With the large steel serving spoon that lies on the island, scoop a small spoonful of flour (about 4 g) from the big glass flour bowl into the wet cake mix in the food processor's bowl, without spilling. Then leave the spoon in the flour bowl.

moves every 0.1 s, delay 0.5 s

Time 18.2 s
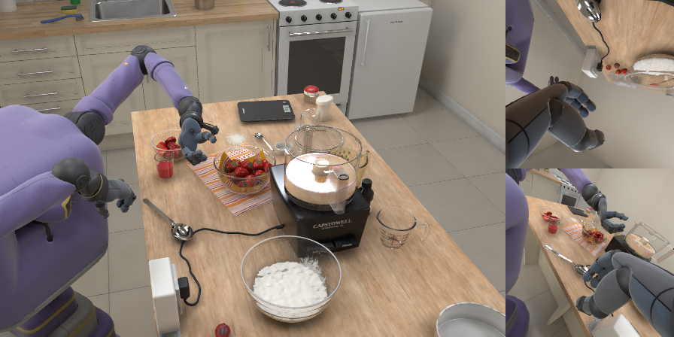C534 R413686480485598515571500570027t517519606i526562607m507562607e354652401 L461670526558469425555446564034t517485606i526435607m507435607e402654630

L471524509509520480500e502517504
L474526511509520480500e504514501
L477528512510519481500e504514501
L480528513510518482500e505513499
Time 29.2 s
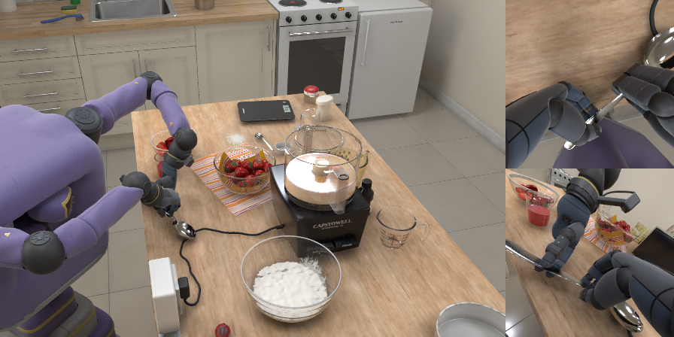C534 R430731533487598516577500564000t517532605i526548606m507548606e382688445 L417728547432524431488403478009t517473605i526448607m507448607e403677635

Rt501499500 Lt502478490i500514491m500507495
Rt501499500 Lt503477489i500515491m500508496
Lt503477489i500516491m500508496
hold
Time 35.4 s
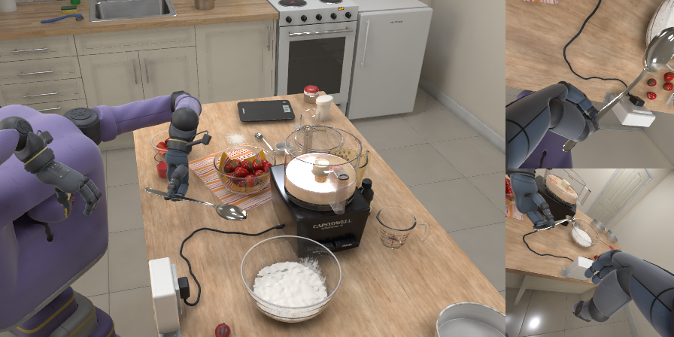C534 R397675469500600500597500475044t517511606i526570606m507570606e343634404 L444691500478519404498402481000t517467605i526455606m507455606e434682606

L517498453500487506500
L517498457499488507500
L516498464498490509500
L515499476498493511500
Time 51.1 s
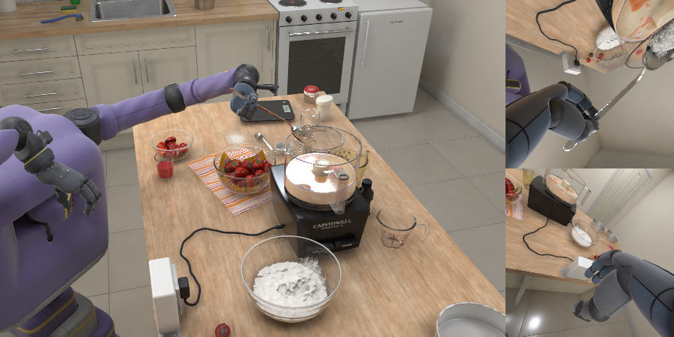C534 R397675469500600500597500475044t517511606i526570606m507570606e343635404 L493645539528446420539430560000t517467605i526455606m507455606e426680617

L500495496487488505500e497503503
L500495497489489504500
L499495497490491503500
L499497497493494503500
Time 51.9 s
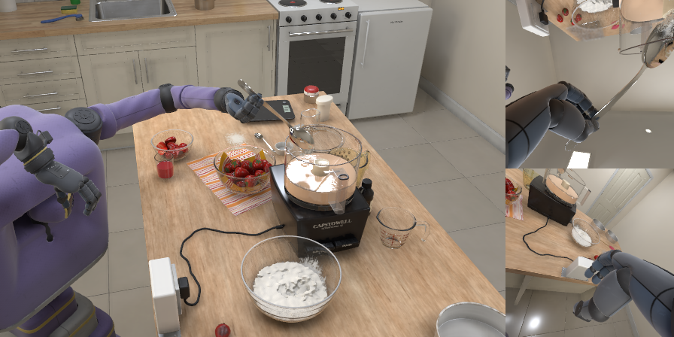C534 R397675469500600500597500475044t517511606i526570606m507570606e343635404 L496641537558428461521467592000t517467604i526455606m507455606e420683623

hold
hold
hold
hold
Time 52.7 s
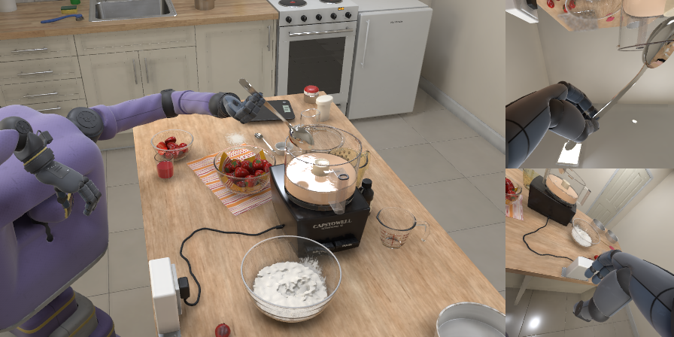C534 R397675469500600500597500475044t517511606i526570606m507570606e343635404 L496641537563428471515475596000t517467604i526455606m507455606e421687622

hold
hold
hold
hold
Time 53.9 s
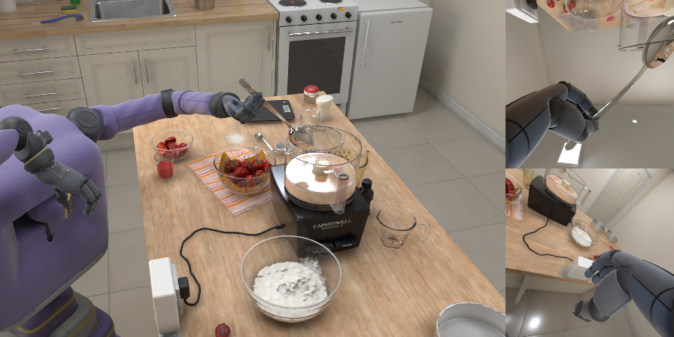C534 R397675469500600500597500475044t517511606i526570606m507570606e343635404 L496641537563428471515475596000t517467604i526455606m507455606e421687622

L491502504511509489500
L491502504512509488500
L492501503512508488500
L493501503512508489500
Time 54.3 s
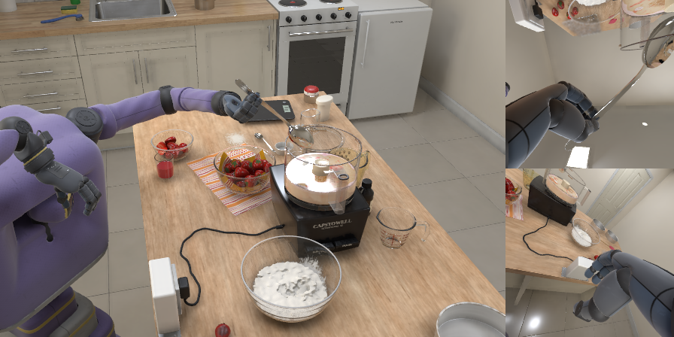C534 R397675469500600500597500475044t517511606i526570606m507570606e343635404 L494641537555426462520468593000t517467604i526455606m507455606e420684623

L493502504512507489500
L493502503512507488500
L493501500513506488500
L494501497513505488500
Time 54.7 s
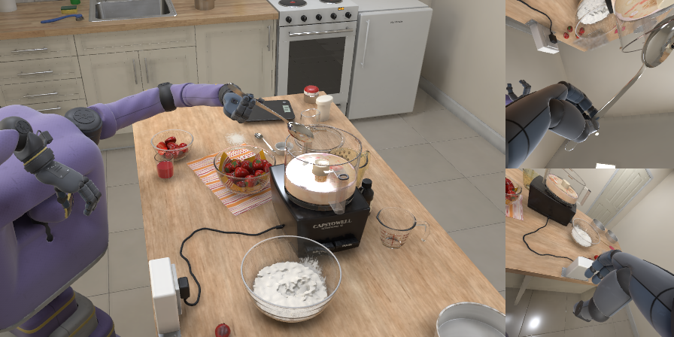C534 R397675469500600500597500475044t517511606i526570606m507570606e343635404 L490643538537427443525448582000t517467604i526455606m507455606e420682624

L493503487513504490500
L491504477513502491500
L489505465513500492500
L488506456512499494500
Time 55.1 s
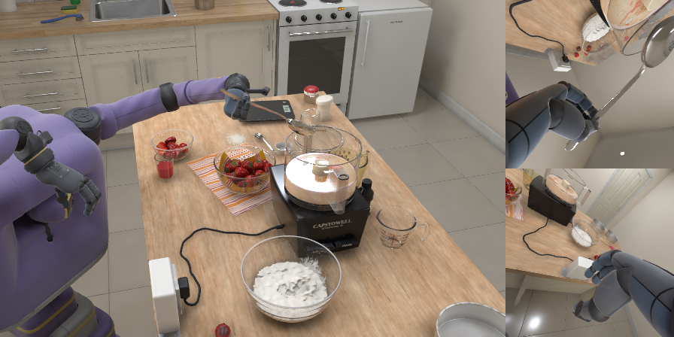C534 R397675469500600500597500475044t517511606i526570606m507570606e343635404 L487645540518435426524430567000t517467604i526455606m507455606e422681622

L487507451512498495500e515491479
L487507450513498494500
L487506450513498494500
L487507450514497495500
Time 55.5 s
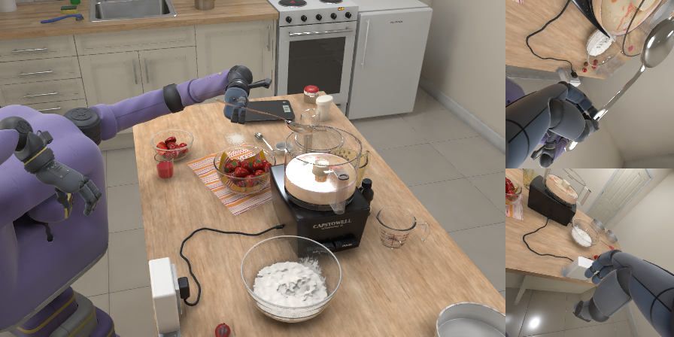C534 R397675469500600500597500475044t517511606i526570606m507570606e343635404 L485647534505450413516415550000t517467604i526455606m507455606e426680617

L487507450514497496500
L488507450513497496500
L490510452513496497500
L491514455512496498500
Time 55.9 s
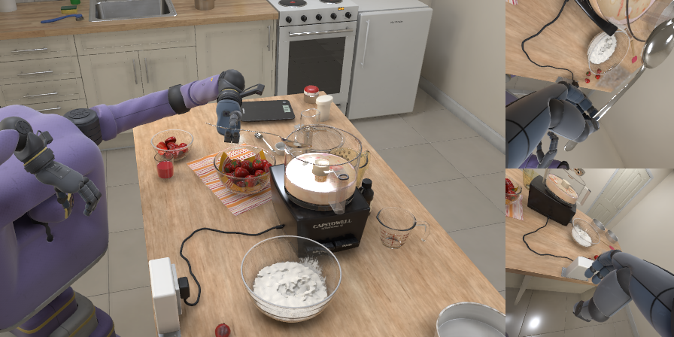C534 R397675469500600500597500475044t517511606i526570606m507570606e343635404 L481652513503468405508406533000t517467604i526455606m507455606e433677608

L493520460510496500500
L495527465508496502500
L497533470507496504500e504500471
L498537472506496504500e503505474
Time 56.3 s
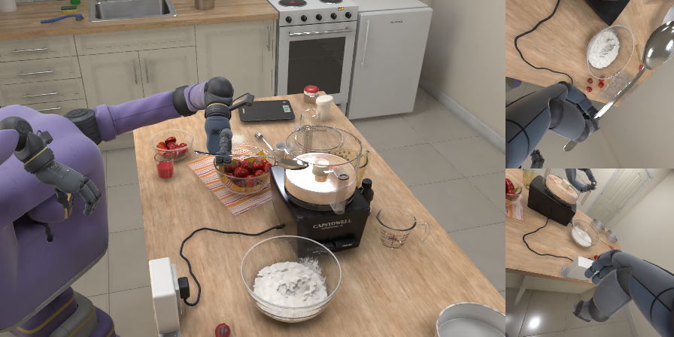C534 R397675469500600500597500475044t517511606i526570606m507570606e343635404 L477656490506488401502401513000t517467604i526455606m507455606e440670593

L499538474505495504500e503509473
L499538475505496505500e502511473
L500536478504497506500e501511475
L501533481502497507500
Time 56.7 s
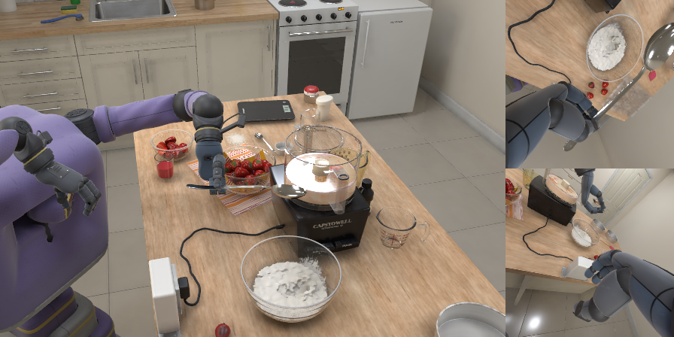C534 R397675468500600500597500475044t517511606i526570606m507570606e343635404 L475666472512503401503400497000t517467604i526455606m507455606e444667577

L502527488501498508500
L504523494500499509500
L505518499499499509500
L504516501498499509500
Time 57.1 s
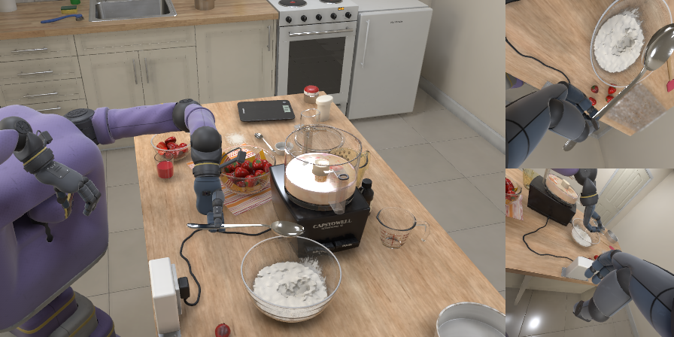C534 R397675468500600500597500475044t517511606i526570606m507570606e343635404 L476684460517513402512401489000t517467604i526455606m507455606e445670566

L504514501498500507500
L503513501498500505500
L501511501499500503500
L500509501500500502500
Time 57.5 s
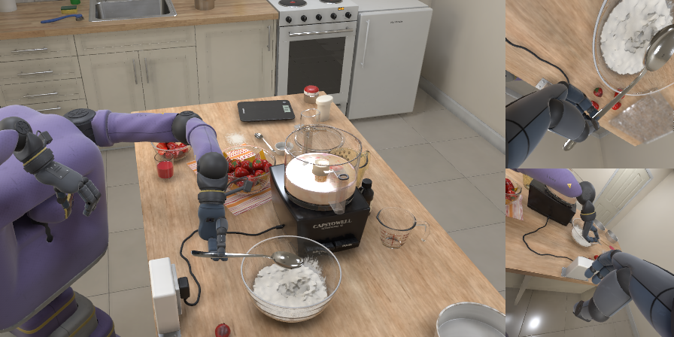C534 R397675468500600500597500475044t517511606i526570606m507570606e343634404 L478697454518517403525404488000t517467604i526455606m507455606e445676560

L500508501
L500507501
L499504501500500500500
L499502501
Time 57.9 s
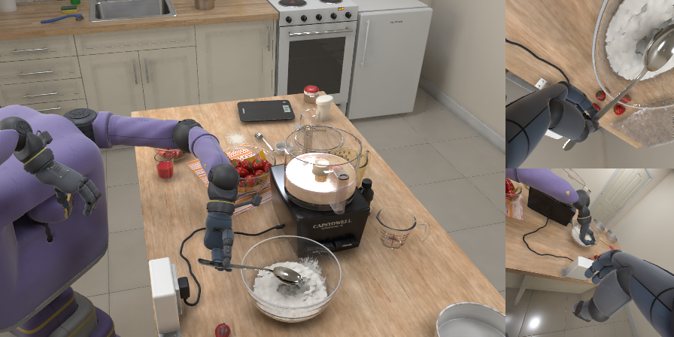C534 R397675468500600500597500475044t517511606i526570606m507570606e343634404 L480705454517516403536407491000t517467604i526455606m507455606e445681559

hold
L498499500
hold
hold
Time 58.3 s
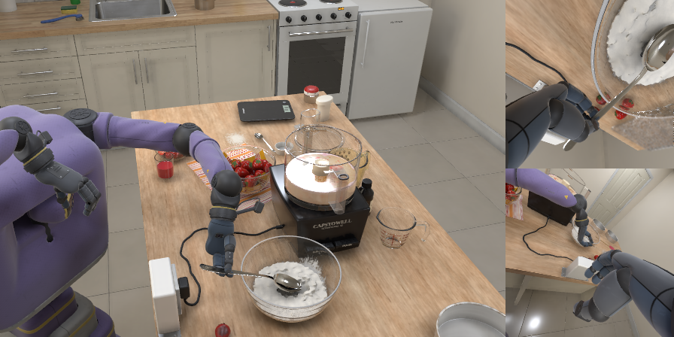C534 R397675468500600500597500475044t517511606i526570606m507570606e343634404 L480709454516516403538408491000t517467604i526455606m507455606e445684559

hold
hold
hold
hold
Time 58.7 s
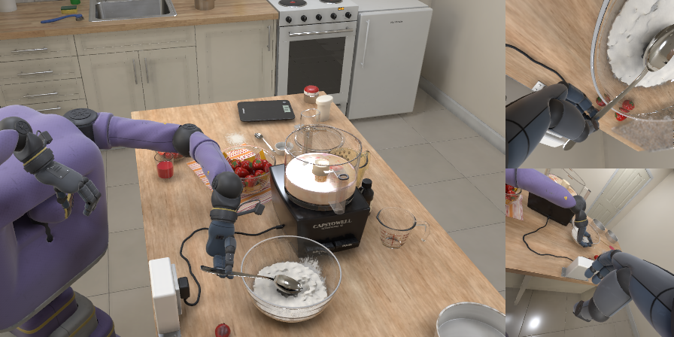C534 R397675468500600500597500475044t517511606i526570606m507570606e343634404 L481710455516516403538408491000t517467604i526455606m507455606e445684559

hold
Lt502479490m500509495
hold
hold
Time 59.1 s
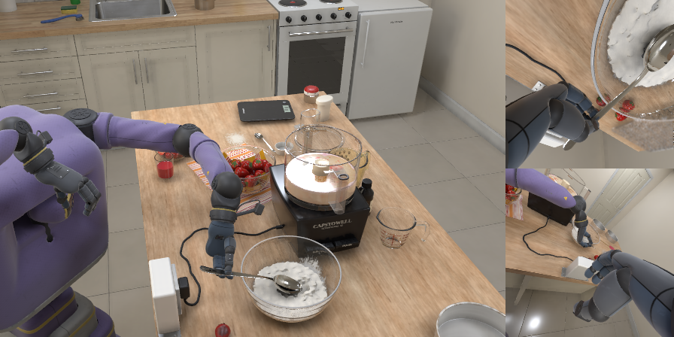C534 R397675468500600500597500475044t517511606i526570606m507570606e343635404 L480710454516516403538408491000t517467604i526455606m507455606e445684559

hold
hold
hold
hold
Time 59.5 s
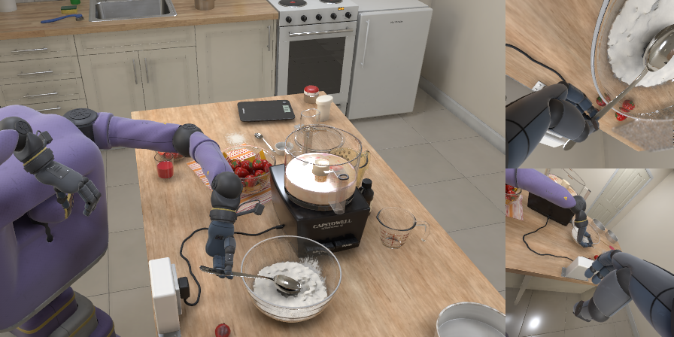C534 R397675468500600500597500475044t517511606i526570606m507570606e343635404 L480710454516516403538408491000t517467604i526455606m507455606e445684559

hold
hold
hold
hold
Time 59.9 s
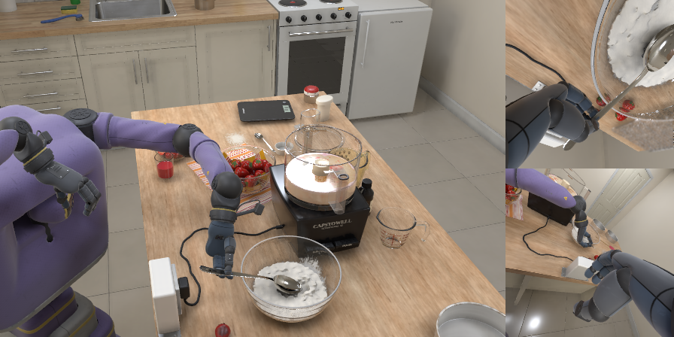C534 R397675468500600500597500475044t517511606i526570606m507570606e343635404 L480710454516516403538408491000t517467604i526455606m507455606e445684559

hold
hold
hold
hold
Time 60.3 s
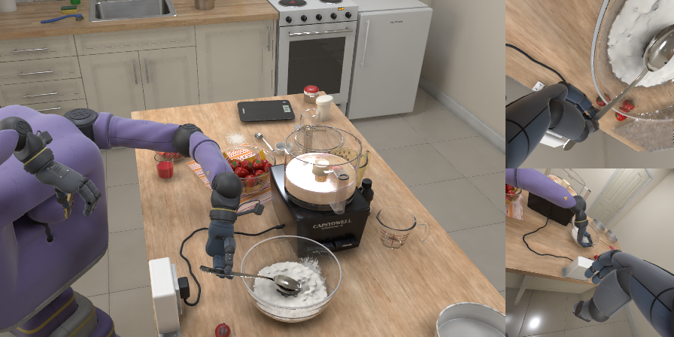C534 R397675468500600500597500475044t517511606i526570606m507570606e343634404 L480710454516516403538408491000t517467604i526455606m507455606e445684559

hold
hold
hold
hold
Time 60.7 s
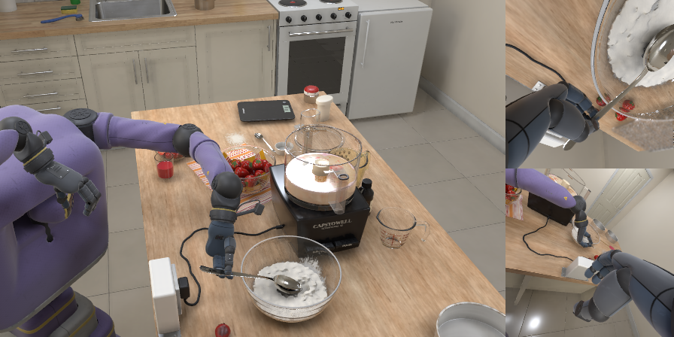C534 R397675468500600500597500475044t517511606i526570606m507570606e343635404 L480710454516516403538408491000t517467604i526455606m507455606e445684559

hold
hold
hold
hold
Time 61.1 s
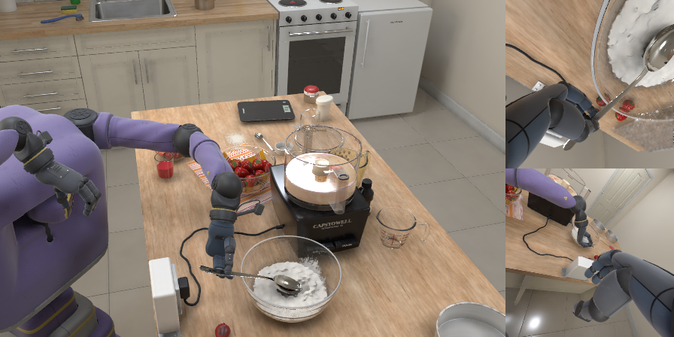C534 R397675468500600500597500475044t517511606i526570606m507570606e343635404 L480710454516516403538408491000t517467604i526455606m507455606e445684559

hold
hold
hold
hold
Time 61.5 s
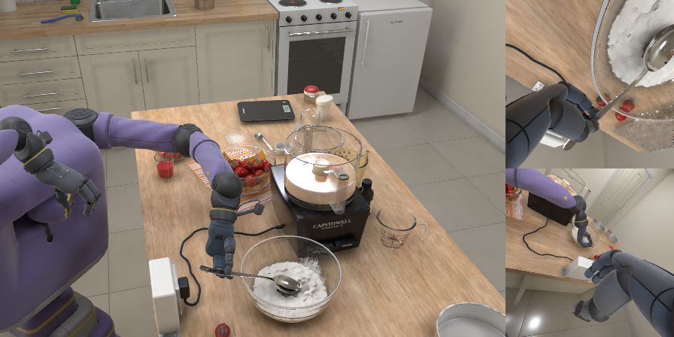C534 R397675468500600500597500475044t517511606i526570606m507570606e343634404 L480710454516516403538408491000t517467604i526455606m507455606e445684559

hold
hold
hold
hold
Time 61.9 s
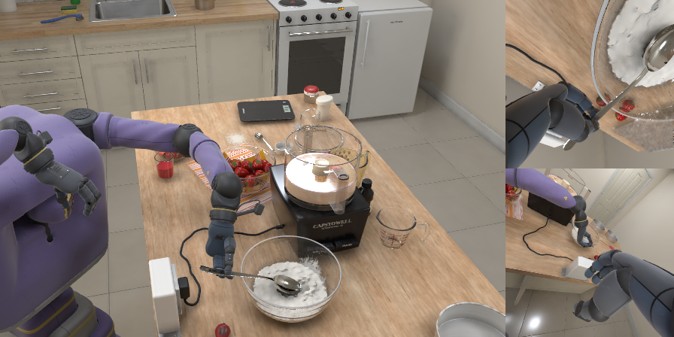C534 R397675468500600500597500475044t517511606i526570606m507570606e343635404 L480710454516516403538408491000t517467604i526455606m507455606e445684559

hold
hold
hold
hold
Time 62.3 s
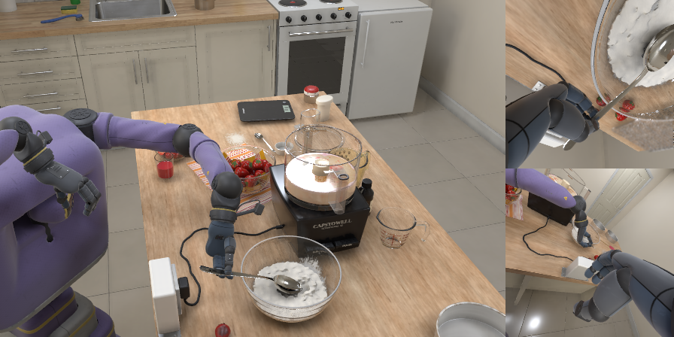C534 R397675468500600500597500475044t517511606i526570606m507570606e343634404 L480710454516516403538408491000t517467604i526455606m507455606e445684559

hold
hold
hold
hold
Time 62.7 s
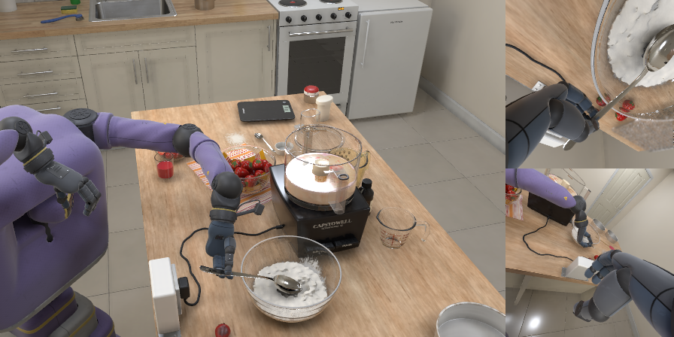C534 R397675468500600500597500475044t517511606i526570606m507570606e343635404 L480710454516516403538408491000t517467604i526455606m507455606e445684559

hold
hold
hold
hold
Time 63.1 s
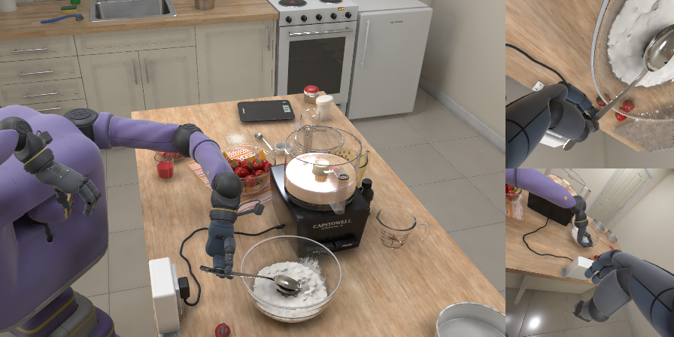C534 R397675468500600500597500475044t517511606i526570606m507570606e343634404 L480710454516516403538408491000t517467604i526455606m507455606e445684559

hold
hold
hold
hold
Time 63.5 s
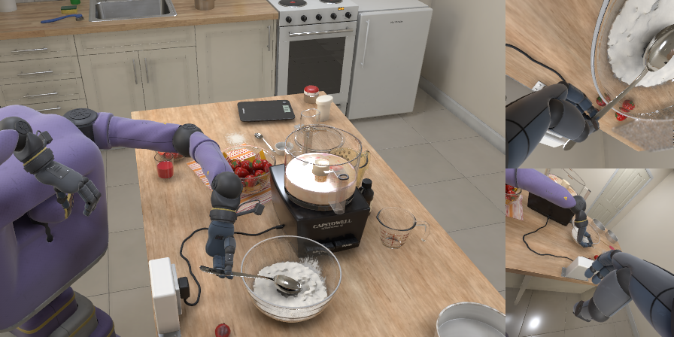C534 R397675468500600500597500475044t517511606i526570606m507570606e343635404 L480710454516516403538408491000t517467604i526455606m507455606e445684559

hold
hold
hold
hold
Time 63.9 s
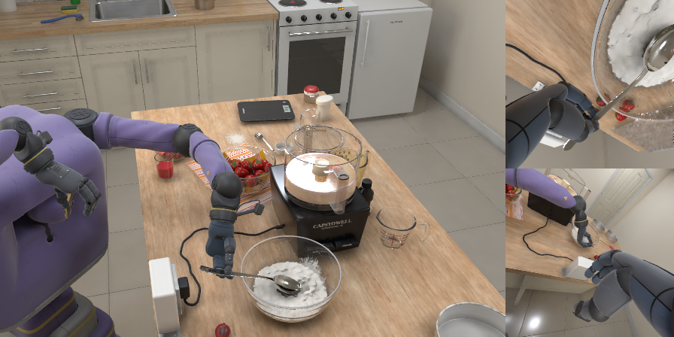C534 R397675468500600500597500475044t517511606i526570606m507570606e343634404 L480710454516516403538408491000t517467604i526455606m507455606e445684559

hold
Lt503480491
Lt501490497i500508496m500504498
Lt500501500i500499500m500499500
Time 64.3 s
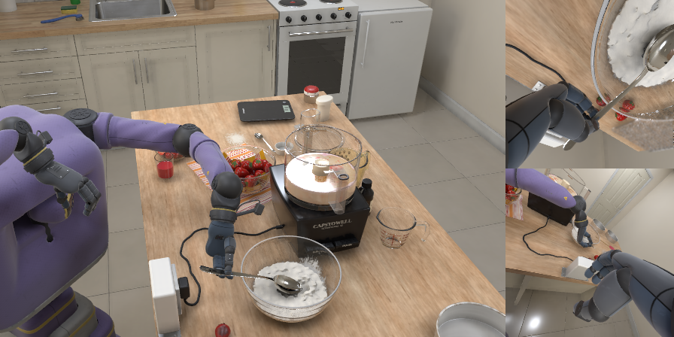C534 R397675468500600500597500475044t517511606i526570606m507570606e343635404 L480710454516516403538408491000t517467604i526455606m507455606e445684559

Lt500502500i500497500m500497500
Lt500504500i500496500m500496500
Lt500511500i500487500m500488500
Lt500525500i500476500m500479500
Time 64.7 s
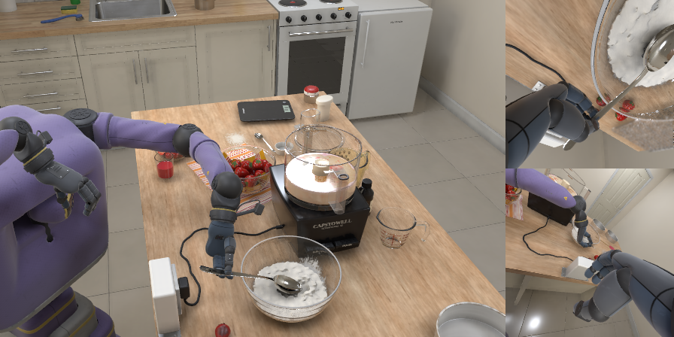C534 R397675468500600500597500475044t517511606i526570606m507570606e343634404 L480710454516516403538408491000t517467604i526455606m507455606e445684559

Lt500520500i500478500
Li500486500m500486500
Li500494500m500494500
hold
